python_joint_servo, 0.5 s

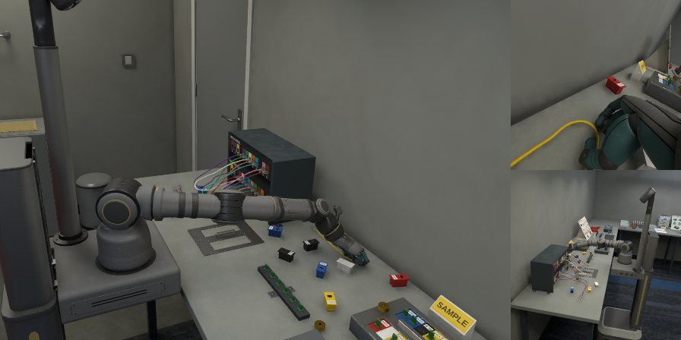R joints 24 91 64 37 65 -55 -63, 728 -137 -2, 44 10 -89, 22 -98 0, 12, tips 14 22 90, 14 56 92, 5 37 62. Torso joints 587. Base. Camera -74 -931 706, 44 82 -36, 89 -45 5
arm.servo_j([0.418, 1.596, 1.112, 0.644, 1.138, -0.963, -1.095])
arm.gripper.move(0.012)
arm.move_thumb(0.014, 0.022, 0.090)
arm.move_index(0.014, 0.056, 0.092)
arm.move_middle(0.005, 0.037, 0.062)
torso.move(0.587)
base.move(0.000, 0.000, 0.000)

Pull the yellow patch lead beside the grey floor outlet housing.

arm.servo_j([0.384, 1.623, 1.117, 0.562, 1.136, -0.930, -1.081])
arm.move_thumb(0.014, 0.022, 0.091)
arm.move_index(0.015, 0.057, 0.091)
